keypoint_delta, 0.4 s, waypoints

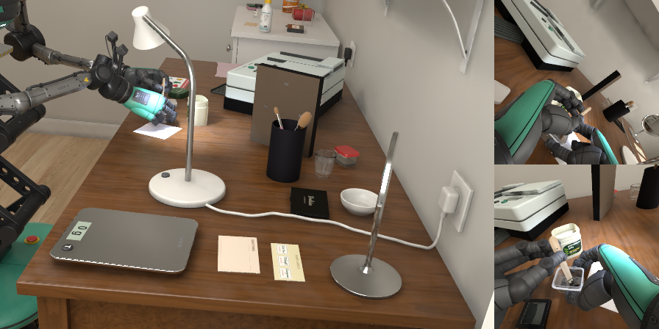R -189 510 1434, 23 70 67, 95 -2 -30, 32, tips 15 21 124, 24 67 125, 7 68 125, -10 43 56, -22 42 51. L -194 435 1450, 52 10 -85, -85 -3 -53, 0, tips 15 -42 124, 24 -54 125, 7 -53 125, -11 -43 56, -22 -42 51. Base. Camera 529, 4 41 91, 100 -9 0

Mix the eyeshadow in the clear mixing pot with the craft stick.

R500500500514500496486501505t501521495i499490497m499490497r500499501l500500500 L500500500t499484493i499507497m499508496r500500500l500500500 B500500500
